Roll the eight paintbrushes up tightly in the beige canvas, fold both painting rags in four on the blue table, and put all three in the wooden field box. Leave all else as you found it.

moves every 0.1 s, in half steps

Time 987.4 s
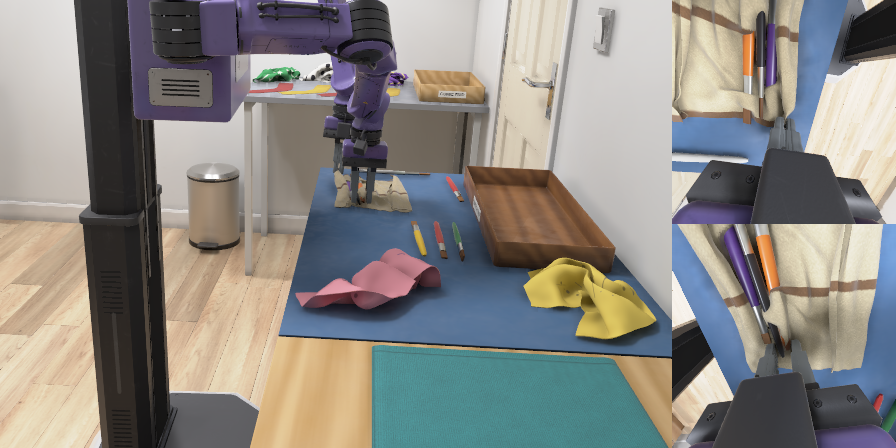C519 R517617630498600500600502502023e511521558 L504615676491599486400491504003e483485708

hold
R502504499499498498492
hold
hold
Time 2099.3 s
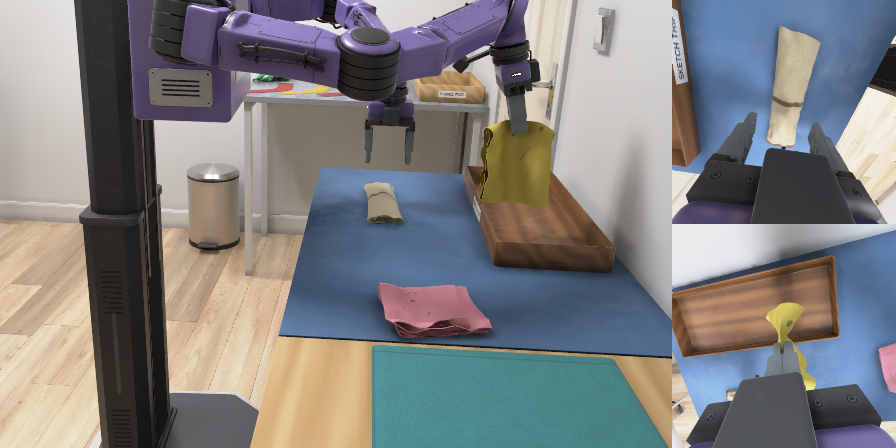C519 R588564579525597507496508400003e512529522 L530594628500600500400500503075e499515702

R563522530505500496500
R549534526503500497500
R537542521
R523544514
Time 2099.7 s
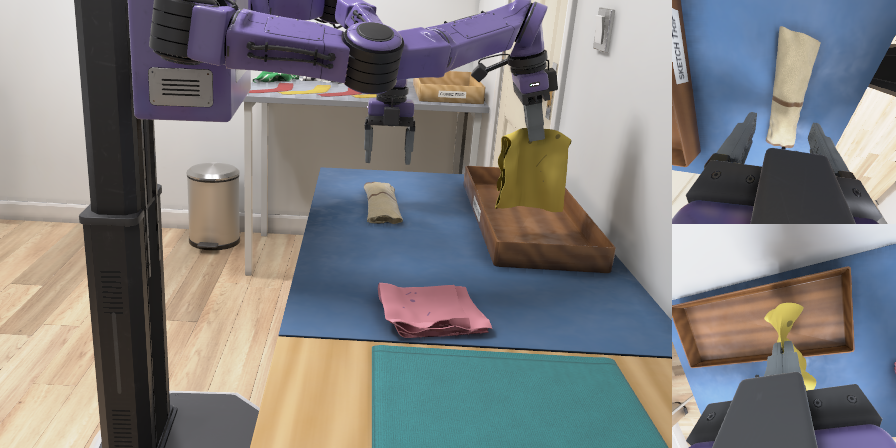C519 R596568584526596509496510401003e513528534 L531594628500600500400500503075e499515702

R514538509
R507528505
R504518502
R501510502
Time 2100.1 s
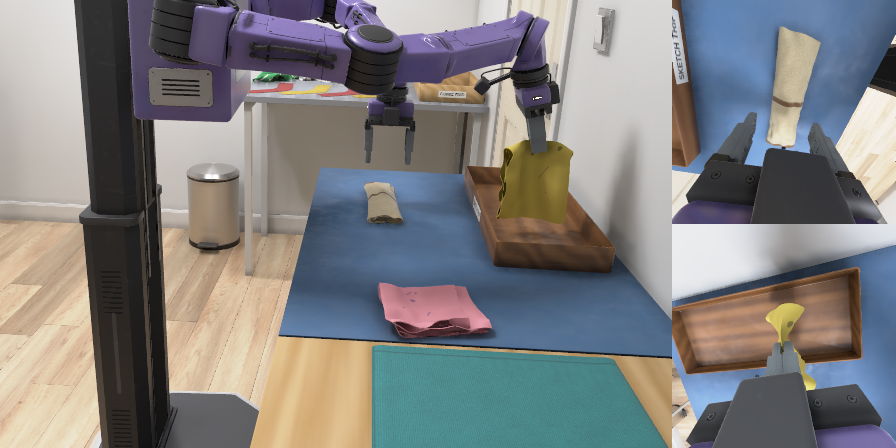C519 R599575586526596509496510401003e513529537 L531594628500600500400500503075e499515702

hold
hold
hold
hold
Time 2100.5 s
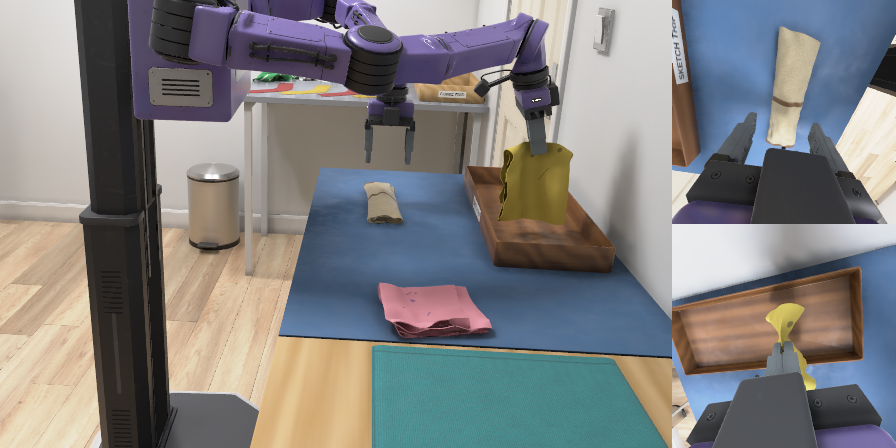C519 R599575586526596509496510401003e513529537 L531594628500600500400500503075e499515702

hold
hold
hold
hold
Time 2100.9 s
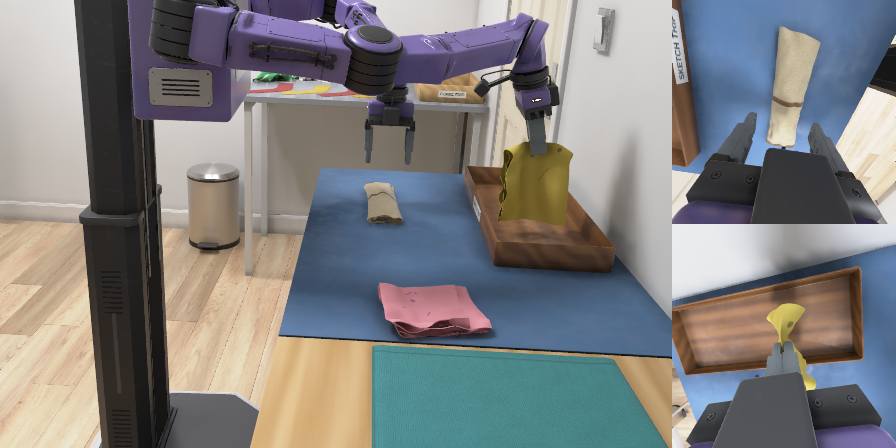C519 R599575586526596509496510401003e513529537 L531594628500600500400500503075e499515702

hold
R498500504
R501502510502500499500
R500506518504500499500
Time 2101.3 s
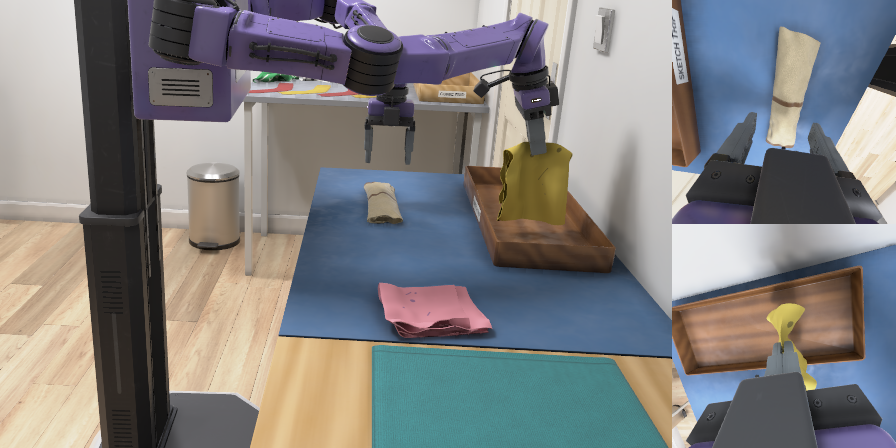C519 R599575587527596509496511401003e513529537 L531594628500600500400500503075e499515702

R501512526506500500500
R499522517506500500500
R501530504e496520501
R499534487
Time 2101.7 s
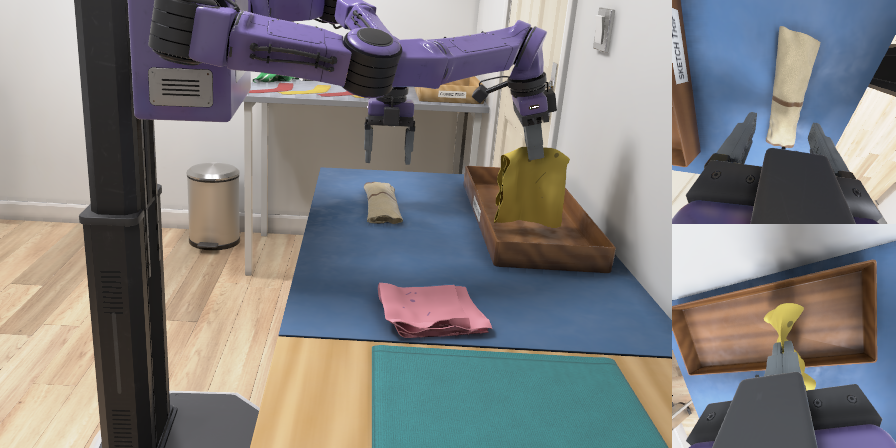C519 R599578589526596512496513401003e513530539 L530594628500600500400500503075e499515702

R499532477
R499528472
R497526469
R497522466 L498500501
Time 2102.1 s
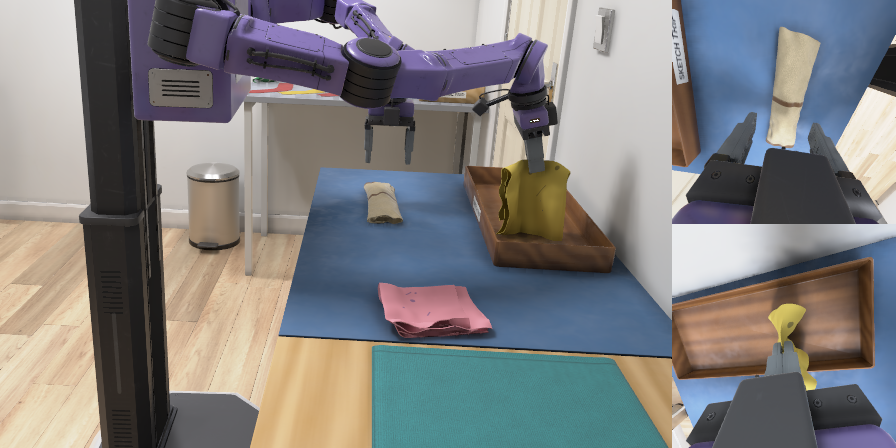C519 R599584584527596512496513401003e512534535 L531594628500600500400500503075e499515702

R497518463
R498518462
R498516462
R497516463e492516473
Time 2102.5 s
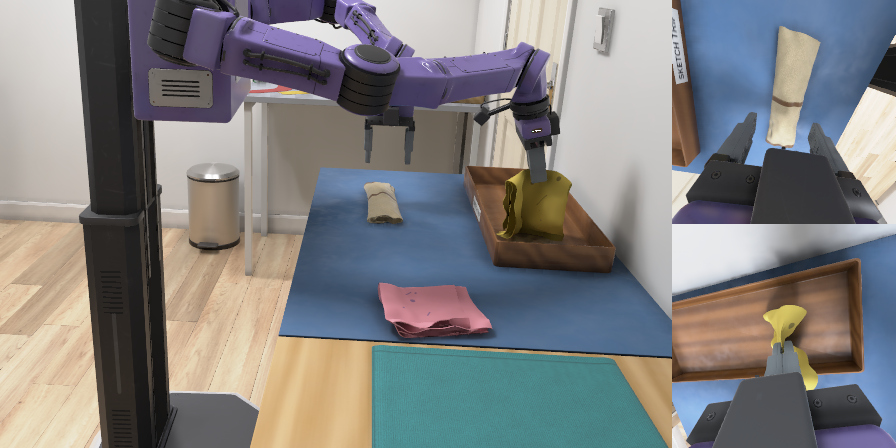C519 R599587578527596512496514401003e512536530 L530594628500600500400500503075e499515703

R497512466
R498510473
R499506480 L500500500
hold
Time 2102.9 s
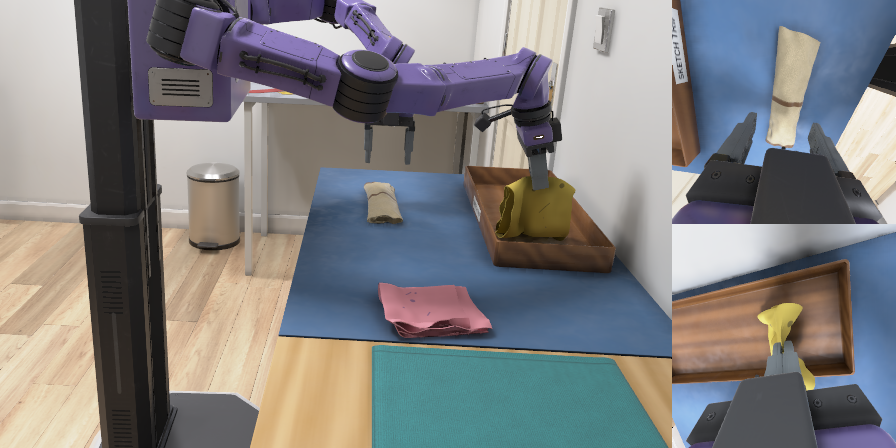C519 R598589573527596512496514401003e511538526 L530594628500600500400500503075e499515702

hold
hold
hold
hold
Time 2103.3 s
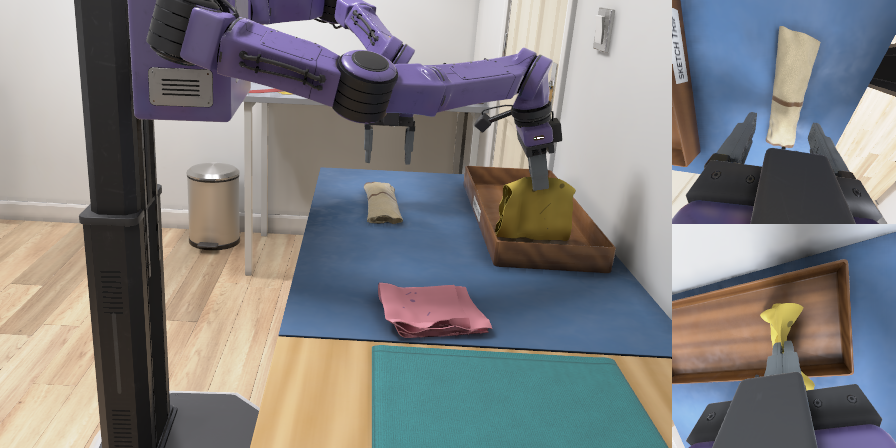C519 R598589573526596512496513401003e511538525 L530594628500600500400500503075e499515702

hold
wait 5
R501500507503500500500
R502500517
R502500527506500500500
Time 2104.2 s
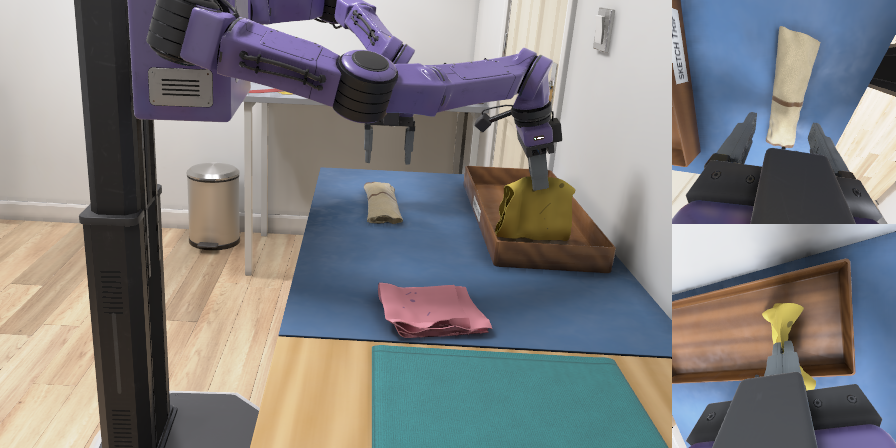C519 R598589574526596513496514401003e511538526 L530594628500600500400500503075e499515702

R500502534507500499500
R502504538507500499500
R502506538507500499500
R502508533507500499500
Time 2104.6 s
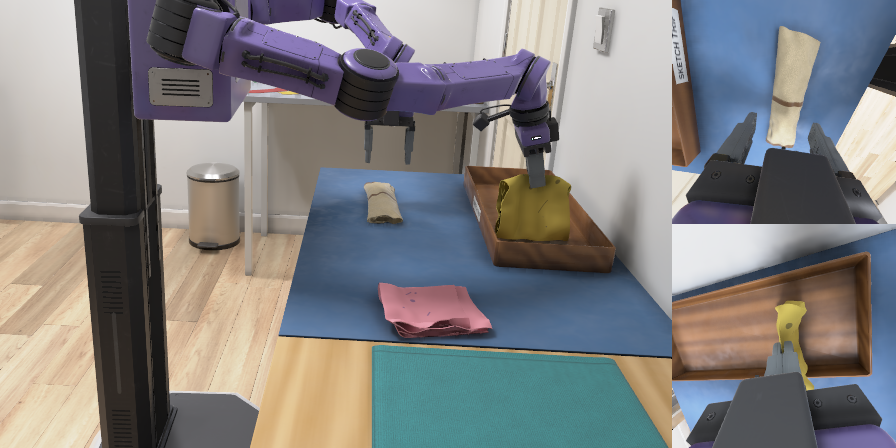C519 R599590580526595516496518402003e511537530 L530594628500600500400500503075e499515702

R501508526
R500508516504500499500
hold
hold
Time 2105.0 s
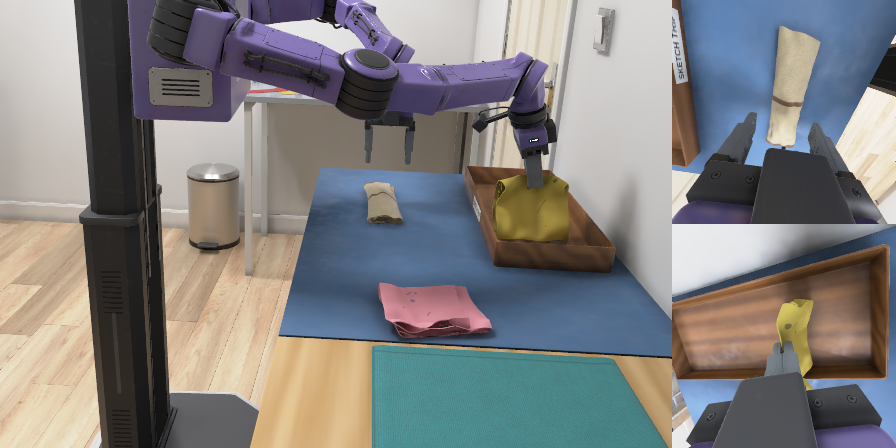C519 R599591584527594519496521402003e511538531 L530594628500600500400500503075e499515702

hold
hold
R500500497
R499504493e497510497
R498508486
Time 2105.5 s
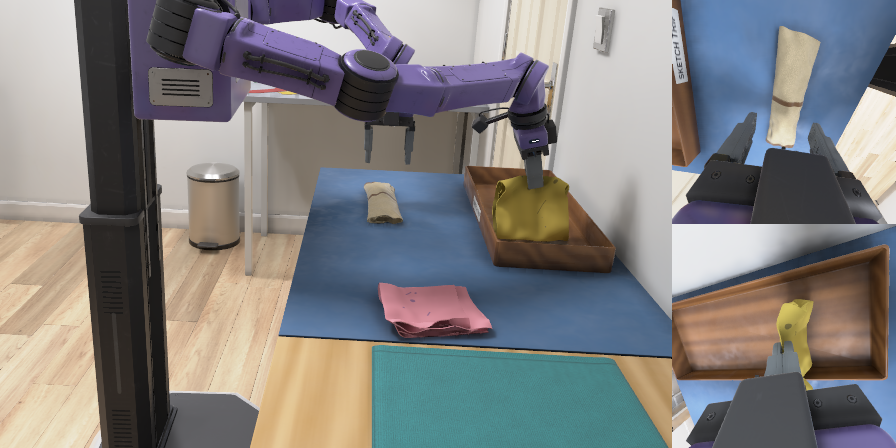C519 R599591583527594519496521402003e511538531 L530594628500600500400500503075e499515702

R497514479
R498520473
R498524470
R499526469
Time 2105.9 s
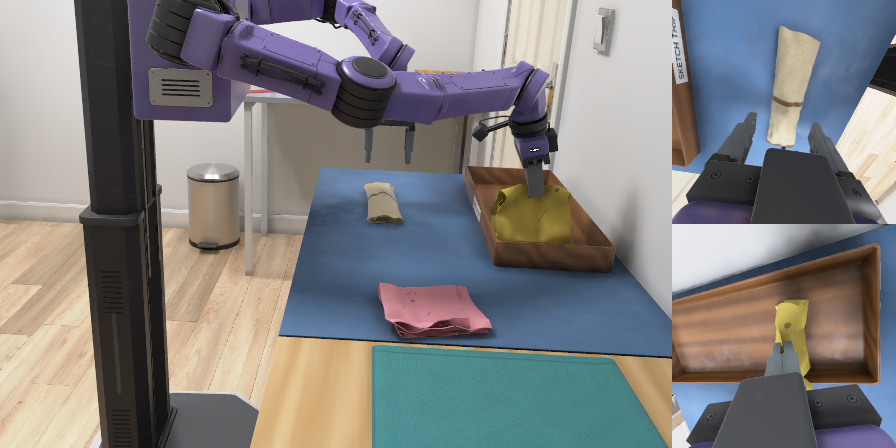C519 R599594579527594519496521402003e510540528 L530594628500600500400500503075e499515702

R499526469
R498528470
R498530470
R498530473
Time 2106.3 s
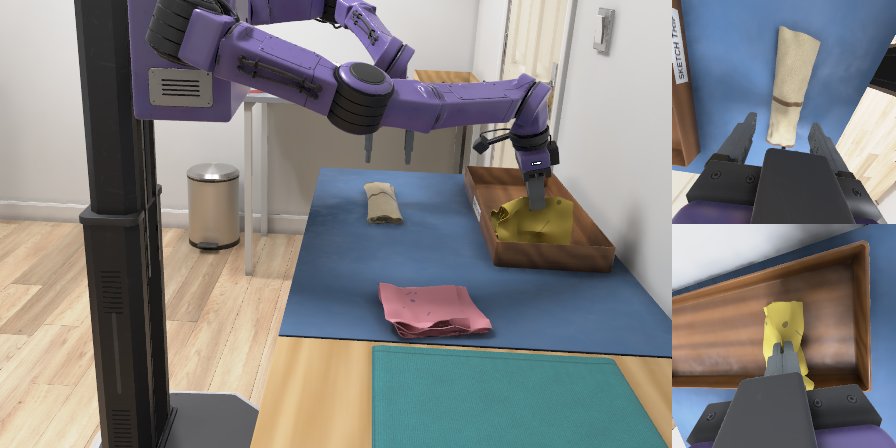C519 R598599574527594519496521402003e509542525 L530594628500600500400500503075e499515702

R498530473
R498530473
R498530473e492518491
R498530473497500500500
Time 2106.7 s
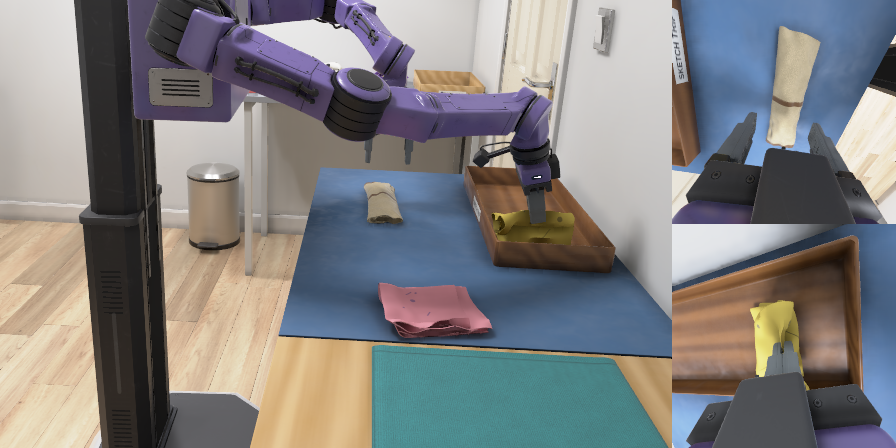C519 R598604570527594519496521402003e508544523 L530594628500600500400500503075e499515702

R499532474
R499532477494500500500
R500530479
R500522484496500501500
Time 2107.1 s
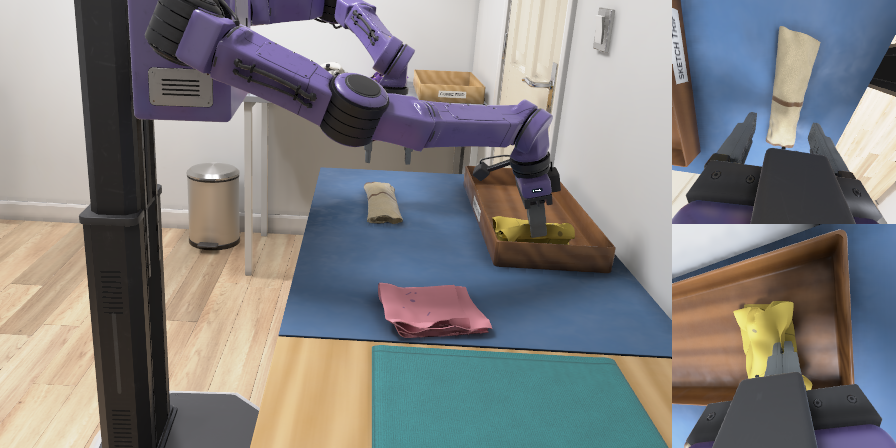C519 R598610565527595517496518402003e507546522 L530594628500600500400500503075e499515702

R498516489
hold
hold
hold
R500500494497500500500
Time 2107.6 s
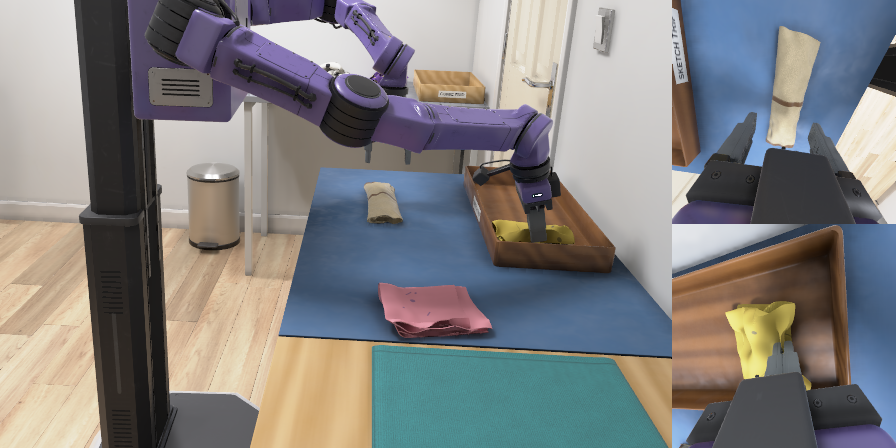C519 R598611564526595516496518402003e507547523 L530594628500600500400500503075e499515702

R501498489494500500500
R500498482490500501500
R499498480489500499500
R499502480487500501500
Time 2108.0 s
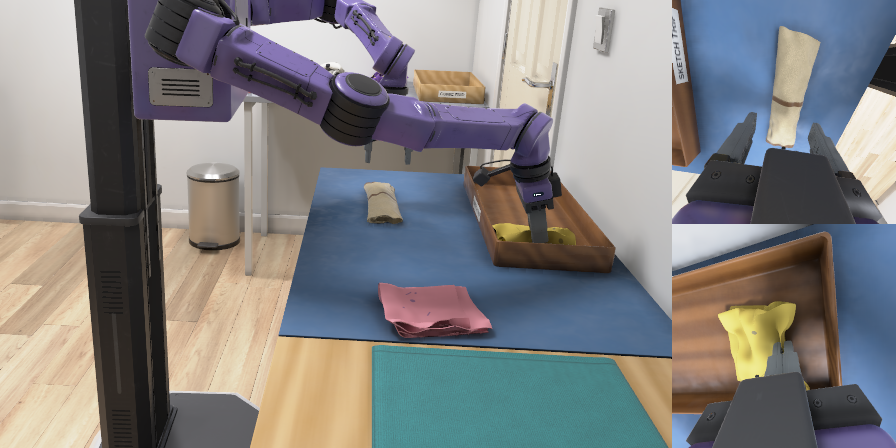C519 R598611561527596511496512401003e507546522 L530594628500600500400500503075e499515702

R498504483487500501500
R498506486489500502500
R499506490490500501500
R499504493
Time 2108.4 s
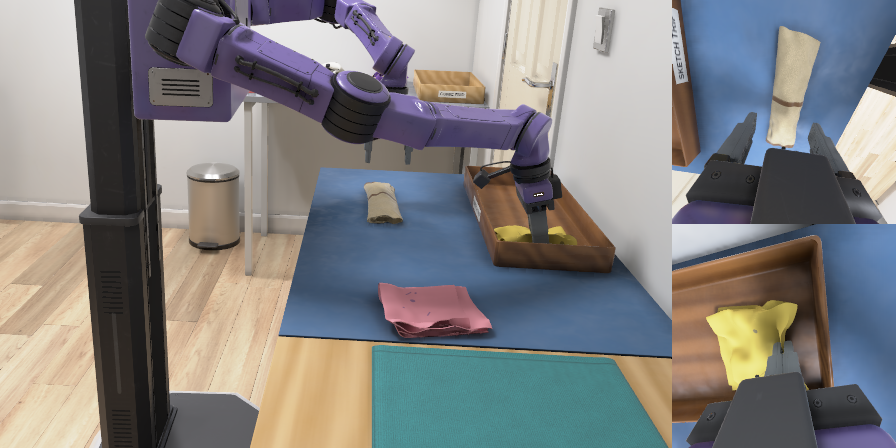C519 R598612559526596505496506400003e508545523 L530594628500600500400500503075e499515702

hold
hold
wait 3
R500502497497500500510
R500504497496502501519
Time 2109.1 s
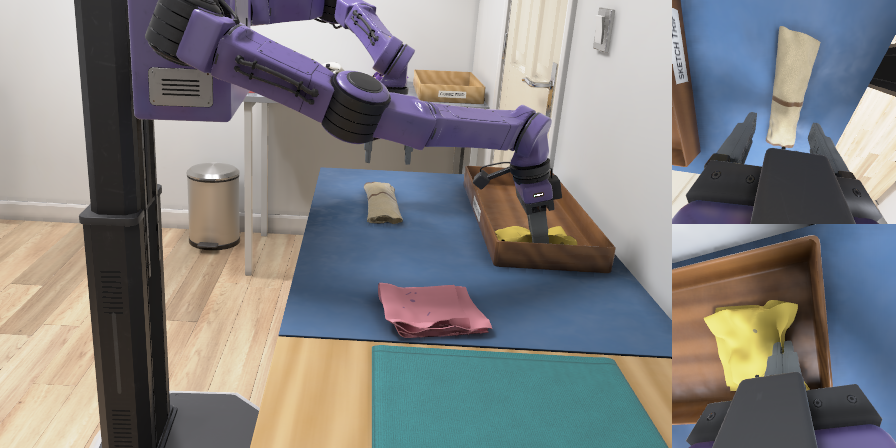C519 R598612559526596504496505400003e508545523 L530594628500600500400500503075e499515702

R499504496494500500500
R499500496494500500504
R499496496494500500500
R500488497494500500504e501500502
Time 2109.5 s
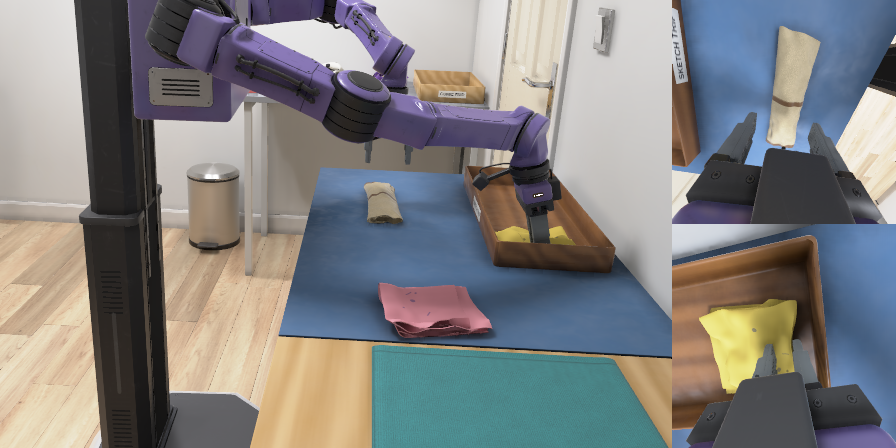C519 R598613558526597500496501400026e508545523 L530594628500600500400500503075e499515702

R500468497e503496495
R499448498498500501505e501488486
R494428500e498480473
R487422501
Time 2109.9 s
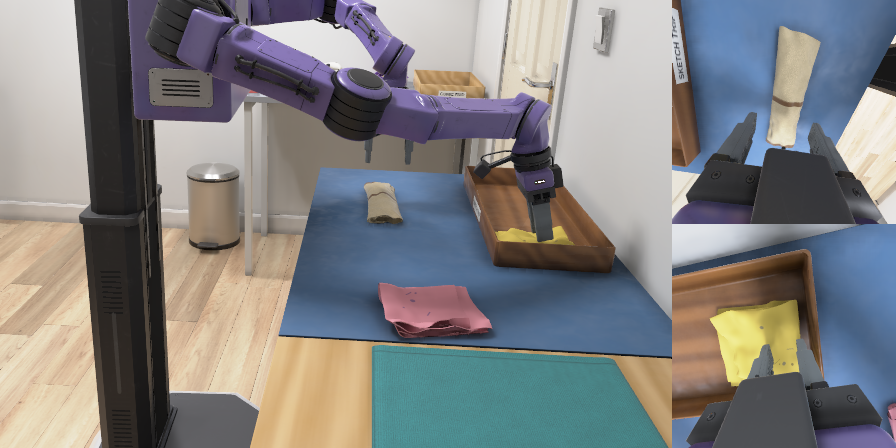C519 R597606557526597499496500400035e508543521 L531594628500600500400500503075e499515702

R489442502
R492470499
hold
hold
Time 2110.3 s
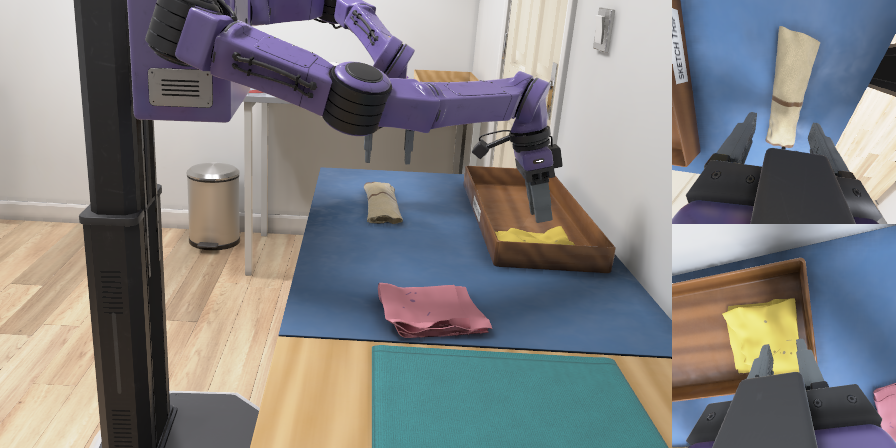C519 R596598558526597499496500400035e508541518 L530594628500600500400500503075e499515702

hold
hold
R495498497
R486494491499502498503
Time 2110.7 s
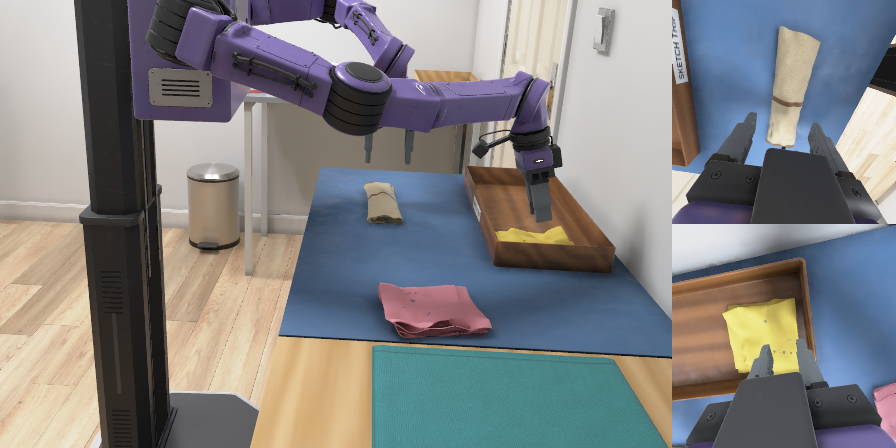C519 R596598557526597499496500400035e508541518 L530594628500600500400500503075e499515702

R473490481500502497500
R458486473500502497505
R445484461500502497500e464506422
R434484454500504497504e457506418
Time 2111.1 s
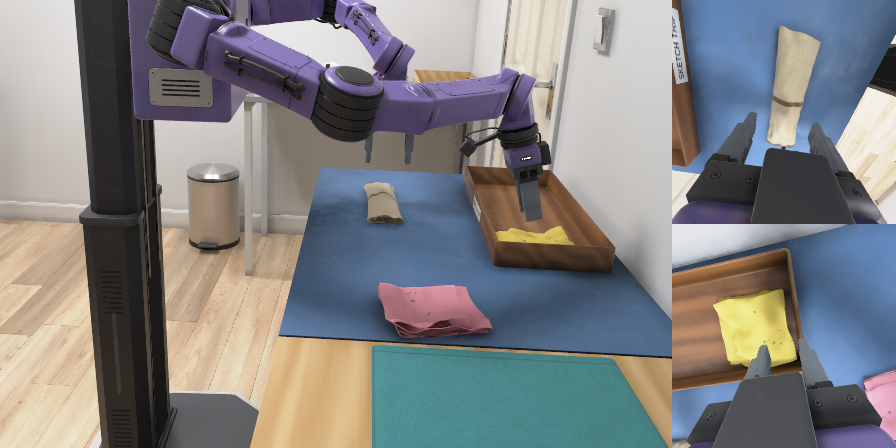C519 R590596553528596498494500400042e504541508 L531594628500600500400500503075e499515702

R428488448500504497500e449506414
R429492445500504497500e446498417
R429498443500504497500e442498421
R429502443499504496500e438496426
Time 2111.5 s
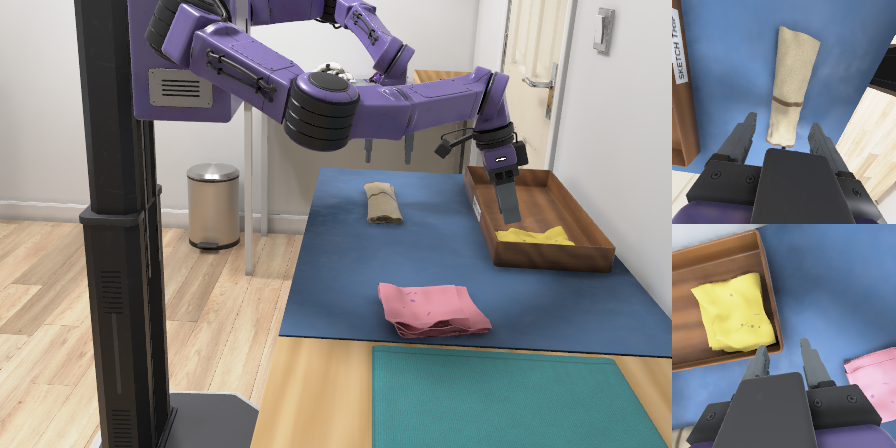C519 R578594544530595498492500400046e495542494 L530594628500600500400500503075e499515703

R429508440499506496500e437492430
R431510438499506496503e434492436
R432514437
R433516439500504497500
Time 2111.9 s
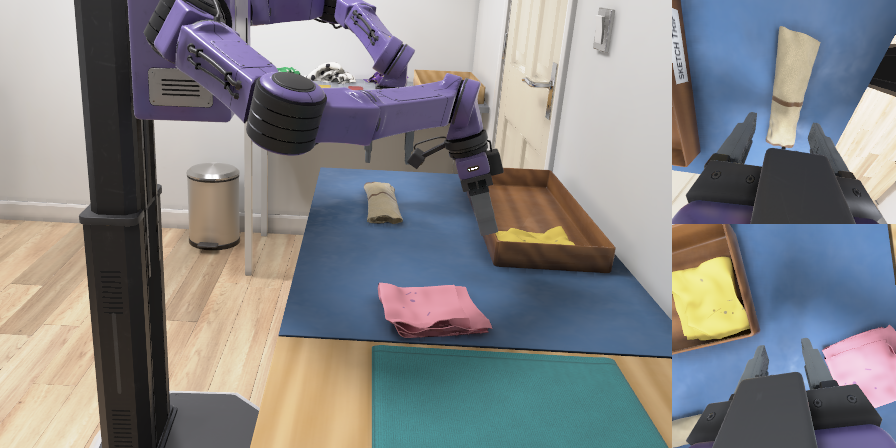C519 R565596533533594496489500401049e484541482 L530594628500600500400500503075e499515702

R435518437500504497500
R433520439499506496500
R433522439
R432524443499504496503
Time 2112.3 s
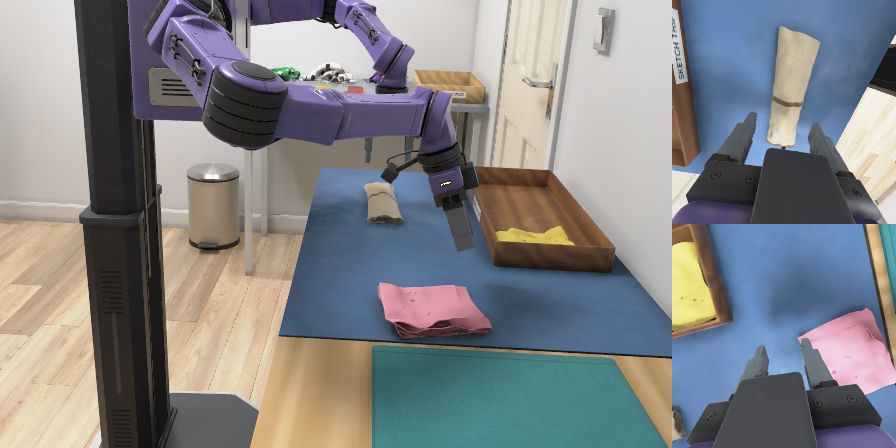C519 R554599522535593495486500401052e472537473 L530594628500600500400500503075e499515702

R431528446499504498500
R434532449499504498500
R442534455
R450532461500502497500
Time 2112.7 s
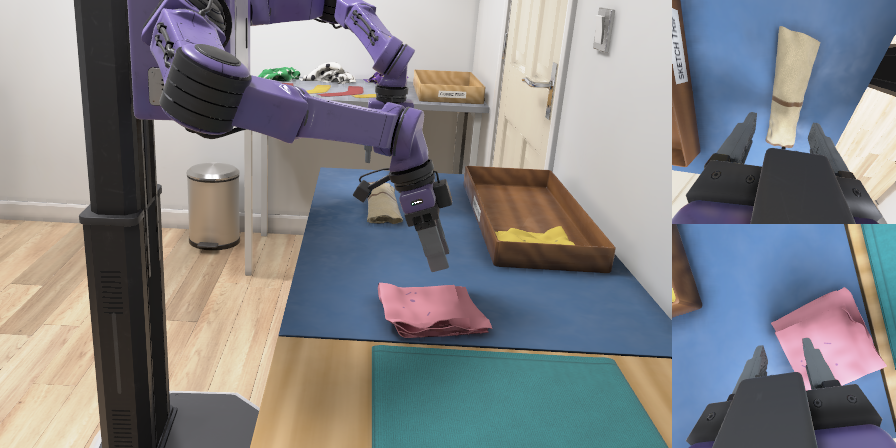C519 R544605514536593494484500401052e461531468 L530594628500600500400500503075e499515702

R464526473
R474518483
R486510491
hold
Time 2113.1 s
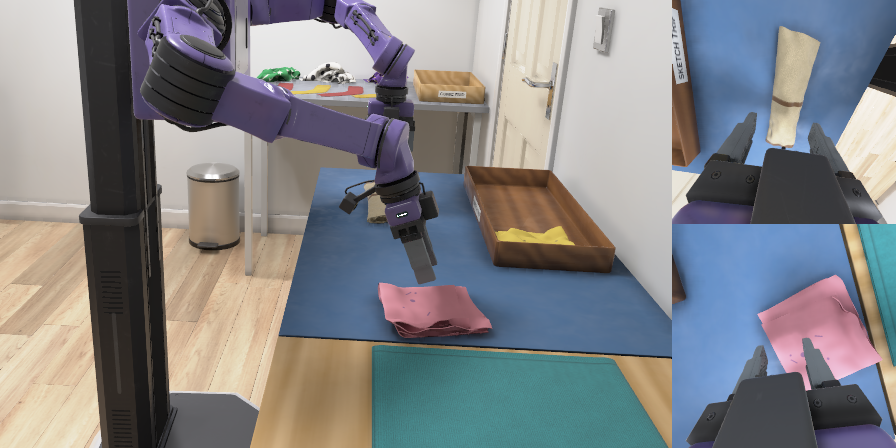C519 R539608511538593494484500401052e456529466 L530594628500600500400500503075e499515702

hold
R500500500
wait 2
R500500500500496503500
R499500498500490503500
R497502497500482506500
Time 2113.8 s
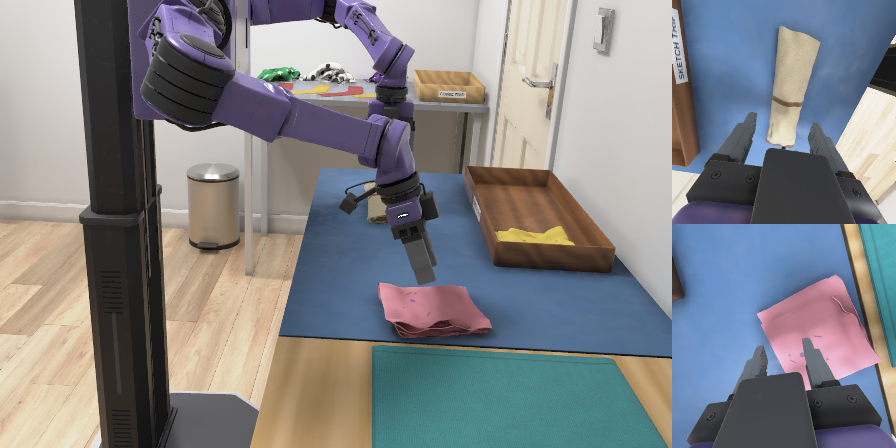C519 R539608510537593495486500401052e456529466 L530594628500600500400500503075e499515702

R496506498500476506500
R496510498501472507500
R497512500501470507500
R499516498501472507500
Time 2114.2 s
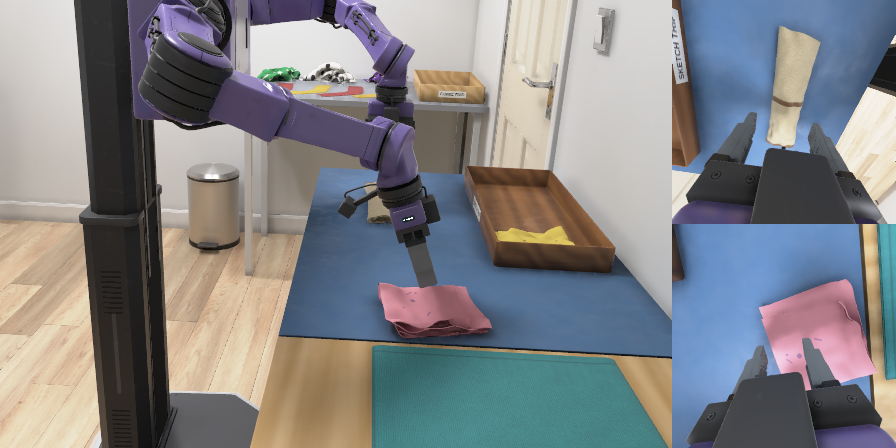C519 R539609510534594500501500400052e455528466 L530594628500600500400500503075e499515702

R499520498500474506500
R499530498500482503500
R499534498
R500532500
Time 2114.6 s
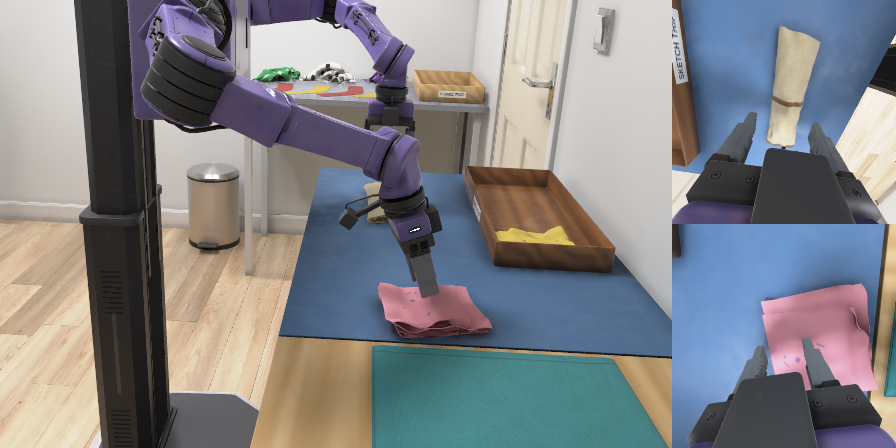C519 R539614510531595504513500401052e456529466 L530594628500600500400500503075e499515702

R500524500e503516503
R498516501
hold
R500504500500500500500
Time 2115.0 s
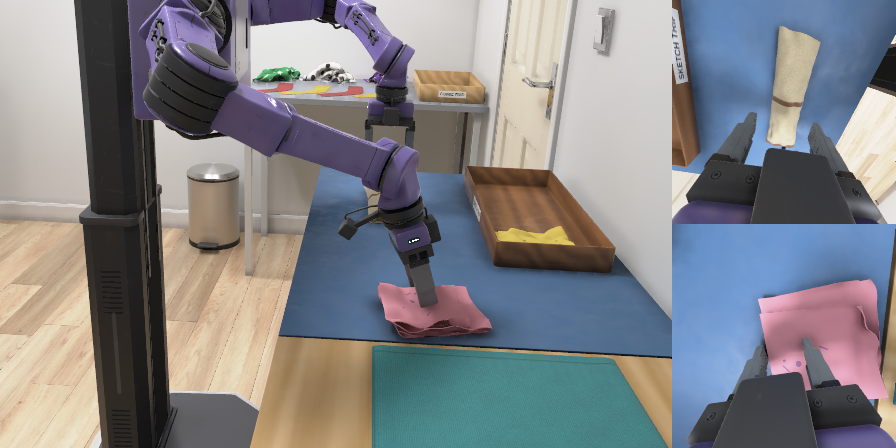C519 R539617510531595504513500401052e456531467 L530594628500600500400500503075e499515702

hold
hold
hold
R500502497500500500496
hold
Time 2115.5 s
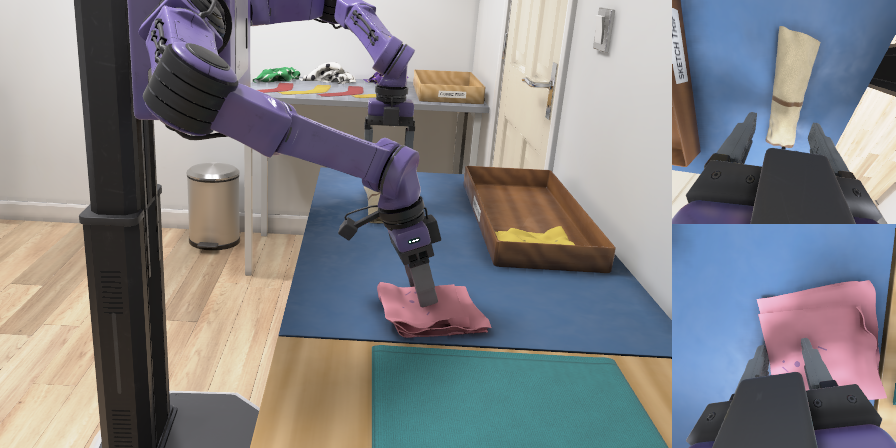C519 R539617510531595504513499401048e457531467 L530594628500600500400500503075e499515702

R500502494501500502496
hold
R500502494500500500496
hold
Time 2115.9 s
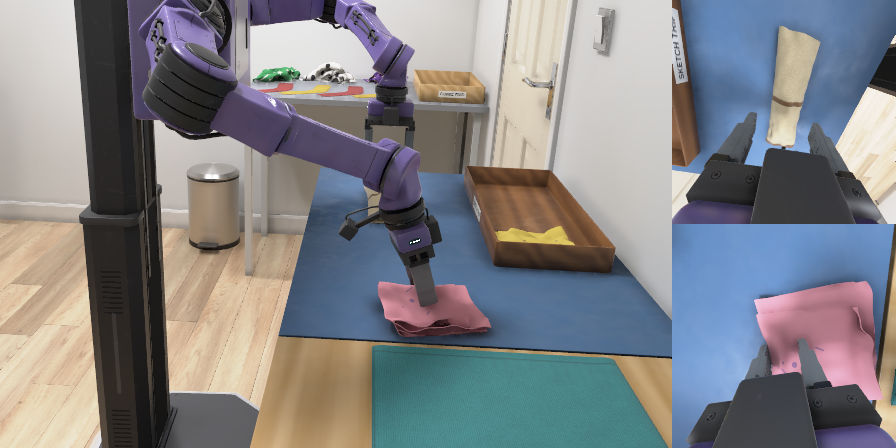C519 R539617509531595504513500401040e456531467 L530594628500600500400500503075e499515702

R499502496500500500496
R500502494
R500502494501502502496
hold
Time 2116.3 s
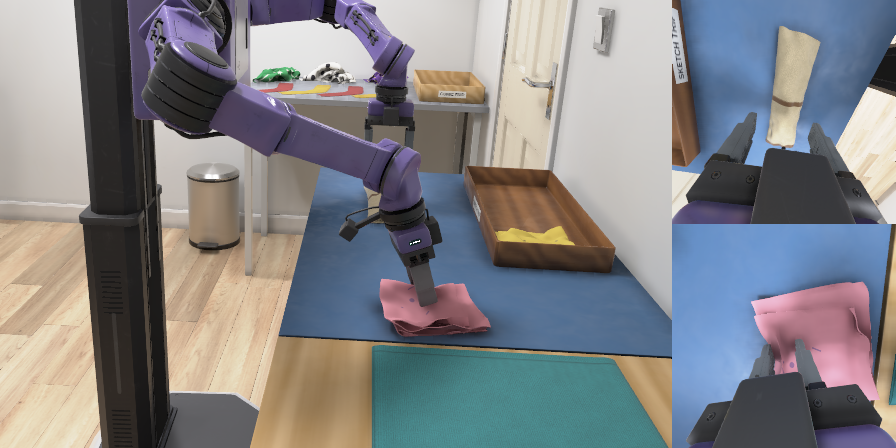C519 R539617508531595504513500401032e456531466 L530594628500600500400500503075e499515702

R502502496500500500496
R502502496
R500502494500500500496
hold
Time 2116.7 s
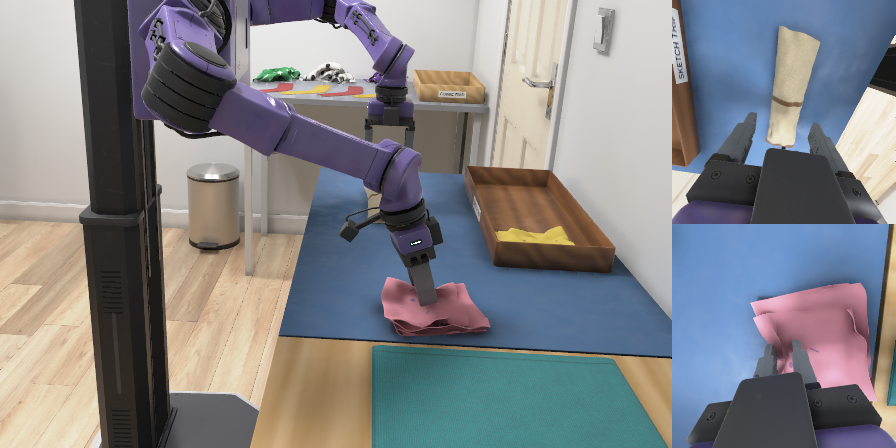C519 R539617508531595504513500401025e456531466 L530594628500600500400500503075e499515702

R499502496500500500496
R499502496
R500502497500500500496
hold
